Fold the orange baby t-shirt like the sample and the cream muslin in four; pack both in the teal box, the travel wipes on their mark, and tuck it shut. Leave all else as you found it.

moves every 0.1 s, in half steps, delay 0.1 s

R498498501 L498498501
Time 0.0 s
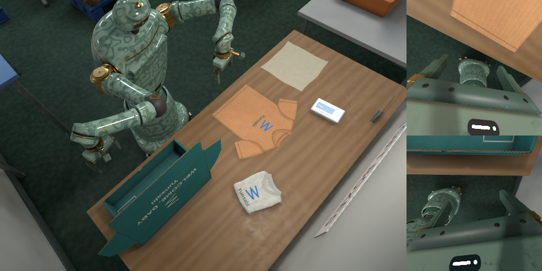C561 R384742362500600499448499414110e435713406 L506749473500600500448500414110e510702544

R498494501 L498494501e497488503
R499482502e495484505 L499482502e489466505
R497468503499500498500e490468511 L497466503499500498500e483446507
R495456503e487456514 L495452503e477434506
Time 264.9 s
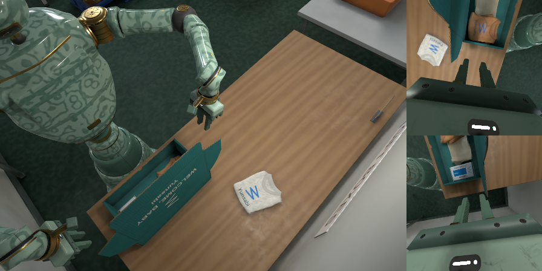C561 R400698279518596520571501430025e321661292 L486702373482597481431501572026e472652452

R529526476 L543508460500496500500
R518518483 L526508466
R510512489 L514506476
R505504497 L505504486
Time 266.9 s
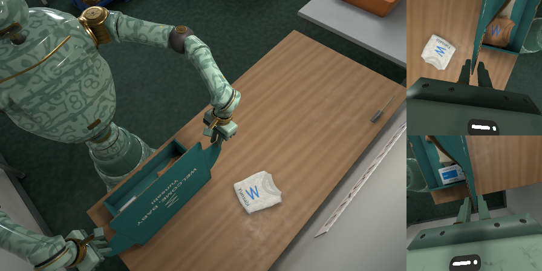C561 R408714276519597518570500429017e332669296 L494715362482597482430500571017e469658435

L498502501500500500497
hold
hold
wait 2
R501498502500500500497 L499498502500500500497
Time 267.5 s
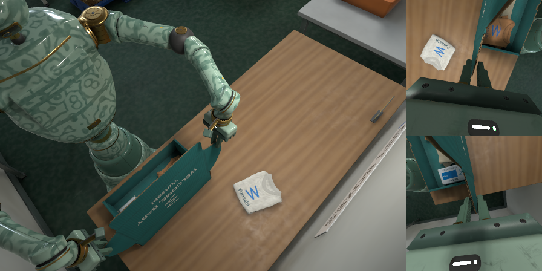C561 R408715276519597518570500429017e332669296 L494715362482597482430500571014e469659435

L499498502499500502500
R501498502500500500497 L500498500499500502497
L500500500500500500500
R499500502500500500497 L498500501500500500497
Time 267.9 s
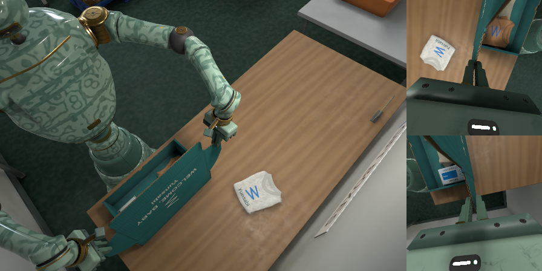C561 R409715277519597518570500429011e332669296 L494715362481596481429500571006e469659435

L498498501500500500500
R498500501500500500497
hold
hold
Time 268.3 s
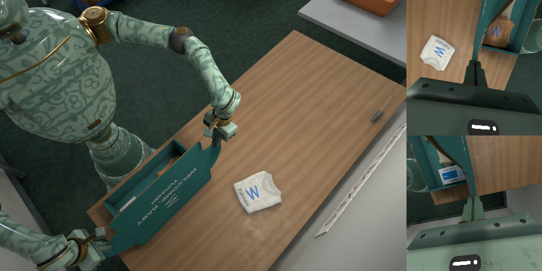C561 R409715277519597518570500429003e332669296 L494715362481597482429500571002e469659435

L498500501500500500507
hold
R500498500500500500507
hold
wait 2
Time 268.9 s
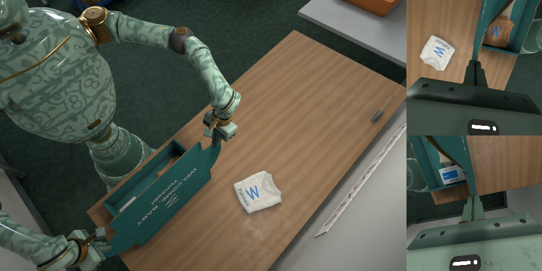C561 R409715277518597519571500429003e332669296 L494715362481597482429500571003e469659435

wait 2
R498498501498506501500 L496500501499496498500
R497498503498512499500 L493500504499490498500e505490517
R493498506498518499500 L491500506500484500500
R492498508500522500500 L489500507500480500500
